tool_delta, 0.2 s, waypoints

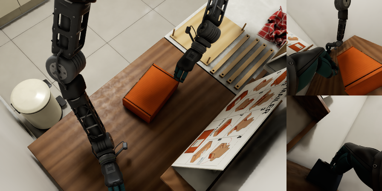R -23 995 56, 28 50 -82, 15 -87 -48, 0, tips 15 37 124, 21 50 125, 4 51 124, -12 49 122. L 195 938 543, -20 94 -27, 55 34 76, 0, tips 14 -39 124, 22 -49 125, 4 -50 125, -12 -51 121. Base. Camera 1079, 5 90 43, 100 -5 0

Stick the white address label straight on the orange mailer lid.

R500509496500500500500t501511497i499496499m500498499r500498499 L500500500t500496499i500499500m500500500r500500500 B500500500
